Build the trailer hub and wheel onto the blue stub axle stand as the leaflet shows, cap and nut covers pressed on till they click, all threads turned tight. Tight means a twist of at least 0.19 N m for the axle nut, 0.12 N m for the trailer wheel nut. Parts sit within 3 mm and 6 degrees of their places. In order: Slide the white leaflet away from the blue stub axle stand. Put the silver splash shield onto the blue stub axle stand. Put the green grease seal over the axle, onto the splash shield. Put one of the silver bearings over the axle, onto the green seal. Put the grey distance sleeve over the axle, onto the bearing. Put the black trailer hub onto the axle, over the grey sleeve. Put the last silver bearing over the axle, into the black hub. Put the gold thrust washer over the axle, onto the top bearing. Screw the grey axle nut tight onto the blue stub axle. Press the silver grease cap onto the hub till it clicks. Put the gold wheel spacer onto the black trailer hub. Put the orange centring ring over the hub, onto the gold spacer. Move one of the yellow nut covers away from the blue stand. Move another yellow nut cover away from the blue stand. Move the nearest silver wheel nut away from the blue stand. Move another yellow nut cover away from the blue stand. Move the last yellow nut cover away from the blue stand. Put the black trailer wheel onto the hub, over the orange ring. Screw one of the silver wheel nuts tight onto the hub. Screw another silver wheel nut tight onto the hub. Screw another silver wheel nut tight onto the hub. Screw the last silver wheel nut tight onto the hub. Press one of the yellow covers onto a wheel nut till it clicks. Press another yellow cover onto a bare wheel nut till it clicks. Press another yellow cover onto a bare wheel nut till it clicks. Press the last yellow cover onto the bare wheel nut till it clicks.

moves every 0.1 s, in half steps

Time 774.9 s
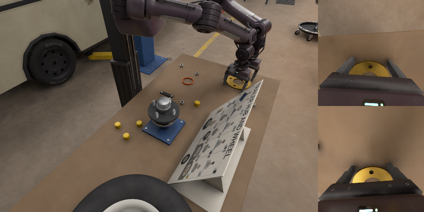C545 R603669445500600500426500567098e542562418 L625669469500600500574500433098e574570515

hold
hold
R496498500500500500462 L495498502498500499462
hold
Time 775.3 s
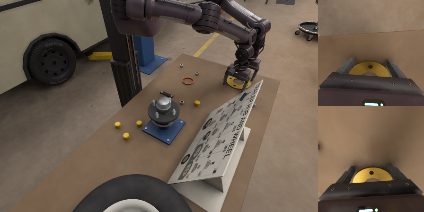C545 R603669445500600500426500567098e542562418 L625669469500600499574500433098e574570516

hold
hold
hold
hold
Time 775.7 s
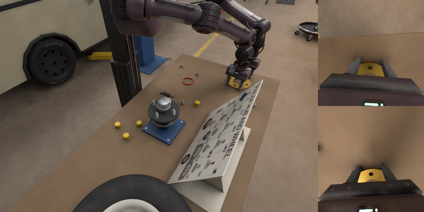C545 R602669444500600500426500567061e542563418 L625669470500600500574499433061e575570516

hold
hold
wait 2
R501472503 L488472492
R501444503501498498500 L488444492499500502500
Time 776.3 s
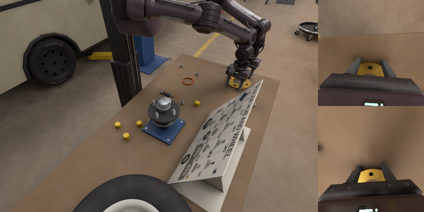C545 R602667444499600500426500567061e542561417 L625667470501600500574500433061e575569517

R500416500502492496500 L480416495499492502500e514460526
R495400498503484497500 L470402498499484502500e515450540
R488394497503480499500 L460396497497482501500e515444540
R480398495503478499500 L451398496497480501500e513432534
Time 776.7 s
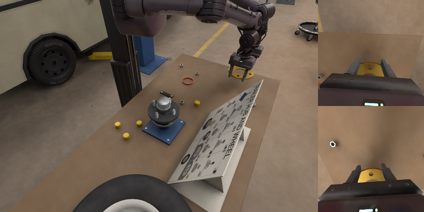C545 R601648442500600499420500559061e542548408 L622648471501600501581499441060e579559528

R472400494503478499500 L443402494497480501500e508424532
R460406495503480499500 L433406494498482504500
R452410494503480499500 L425410490498482504500
R446416493503478499500e471442456 L417418489499480502500e491408511
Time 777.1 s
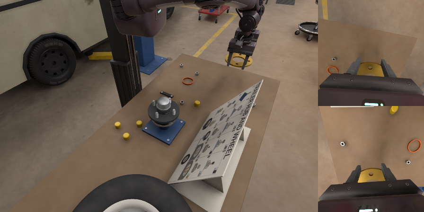C545 R593628439500600499412500547060e537534397 L609628471501600500589499454060e579546537

R442424493503478499500e468444459 L414426487499480502500e487388505
R438436496503480499500e465442467 L411434488498482504500e483414503
R448458499504484500500e470456478 L426460489497486503500e487446501
R466478502503488499500 L448480490497492501500e489464495
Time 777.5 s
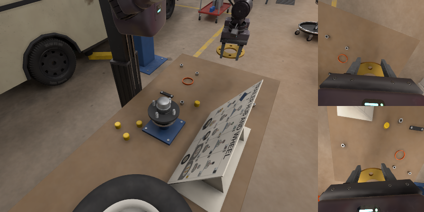C545 R581616437500600500406500534060e529522389 L593616470501600501594499467060e576527539

R482492505 L473492492e495484491
L488496492498500504500
R500496509
hold
